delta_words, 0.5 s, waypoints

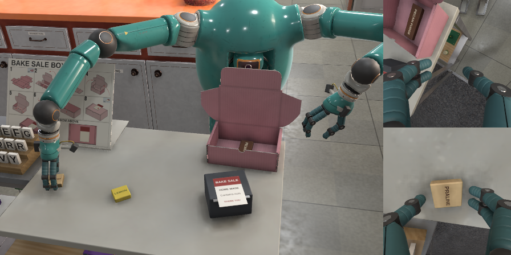R -477 816 973, -13 99 -6, 12 -4 -99, 72, tips 0 -45 145, 12 44 146, -12 44 146. L 349 705 1007, -40 91 11, 91 38 19, 52, tips 0 35 146, 12 -33 147, -12 -34 146. Base. Camera 1600, -3 55 83, 100 5 0

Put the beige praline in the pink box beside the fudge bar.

R down 6 tipaway 0 close 8t500505500i500496500m500495500 L right 0 open 1i500500500m500500500
